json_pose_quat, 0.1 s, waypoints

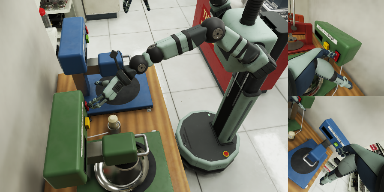R 551 -70 460, 0 0 -100, 100 0 0, 81, tips 13 -10 103, 18 89 104, 3 90 105, -11 90 102. L 768 266 326, 83 -30 -48, -28 -95 11, 81, tips 13 11 103, 18 -88 104, 5 -89 105, -9 -34 56. Camera 667 824 950, -10 -63 -77, -99 16 0
{"right": {"position": [0.551, -0.070, 0.460], "rotation": [0.001, 0.707, 0.707, 0.000], "gripper": 0.081, "thumb": [0.013, -0.010, 0.103], "index": [0.018, 0.089, 0.104], "middle": [0.003, 0.090, 0.105], "ring": [-0.011, 0.090, 0.102]}, "left": {"position": [0.768, 0.266, 0.326], "rotation": [0.120, 0.855, -0.094, 0.496], "gripper": 0.081, "thumb": [0.013, 0.011, 0.103], "index": [0.018, -0.088, 0.104], "middle": [0.005, -0.089, 0.105], "ring": [-0.009, -0.034, 0.056]}}

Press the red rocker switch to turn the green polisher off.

{"right": {"position": [0.554, -0.069, 0.458], "rotation": [0.000, 0.707, 0.707, -0.001]}, "left": {"position": [0.771, 0.266, 0.325], "rotation": [0.117, 0.855, -0.096, 0.496], "thumb": [0.013, 0.010, 0.103], "index": [0.020, -0.089, 0.104]}}
